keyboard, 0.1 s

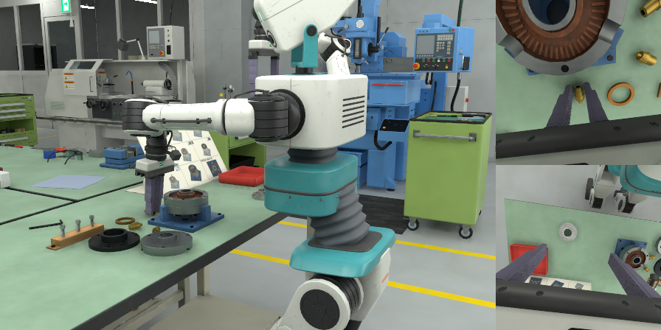R 54 84 1647, 0 100 0, -50 0 -86, 128. L -297 435 1485, -10 99 6, -50 0 -87, 25. Base. Camera 1256, 0 20 98, 100 0 0

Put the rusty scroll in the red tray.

R> a6 f6 s5 e1 L> r9
